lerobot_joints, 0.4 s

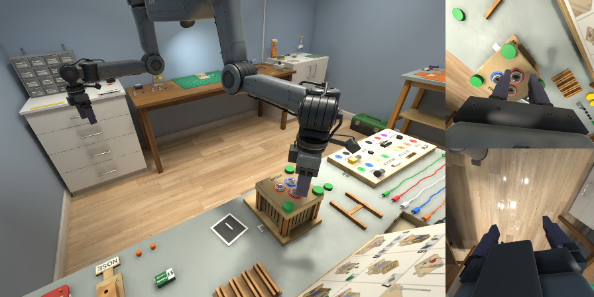R joints -5 -2 12 105 -5 -99 -8, 393 -314 174, 0 0 -100, 0 -100 0, 94. L joints 10 12 81 80 -68 -98 -85, 220 645 163, 0 0 -100, 95 32 0, 39. Torso joints 654. Base. Camera 664 773 565, -62 -57 -54, -65 76 -5
{"right_j1.pos": -5.4, "right_j2.pos": -1.9, "right_j3.pos": 12.4, "right_j4.pos": 104.8, "right_j5.pos": -4.8, "right_j6.pos": -99.1, "right_j7.pos": -7.8, "right_grip.pos": 100, "left_j1.pos": 9.6, "left_j2.pos": 12.0, "left_j3.pos": 81.0, "left_j4.pos": 79.8, "left_j5.pos": -67.6, "left_j6.pos": -98.4, "left_j7.pos": -85.0, "left_grip.pos": 41, "t1.pos": 653.7, "forward.pos": 0.0, "left.pos": 0.0, "turn_left.pos": 0.0}

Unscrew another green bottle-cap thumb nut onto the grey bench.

{"right_j1.pos": -5.4, "right_j2.pos": -2.0, "right_j3.pos": 12.5, "right_j4.pos": 105.0, "right_j5.pos": -4.8, "right_j6.pos": -99.3, "right_j7.pos": -7.8, "right_grip.pos": 100, "left_j1.pos": 7.8, "left_j2.pos": 17.5, "left_j3.pos": 67.3, "left_j4.pos": 71.3, "left_j5.pos": -69.8, "left_j6.pos": -90.7, "left_j7.pos": -114.9, "left_grip.pos": 41, "t1.pos": 652.4, "forward.pos": 0.0, "left.pos": 0.1, "turn_left.pos": 0.0}
